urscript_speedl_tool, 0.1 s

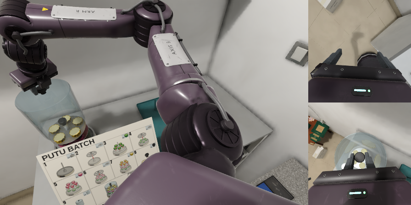R -409 350 424, -45 85 29, 54 0 84, 31. L -564 666 -123, -10 99 4, 40 0 92, 110. Base. Head -66 45. Camera 750, 0 70 71, 100 0 0

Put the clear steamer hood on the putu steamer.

speedl(in_tool([-0.093, -0.001, 0.155, 0.00, 0.00, 0.00]), a=5) # right
rq_move(205) # right
speedl(in_tool([0.000, 0.000, 0.000, 0.00, 0.00, 0.00]), a=5) # left
rq_move(0) # left
set_base([0.000, 0.000, 0.00])
set_head([0.00, 0.00])
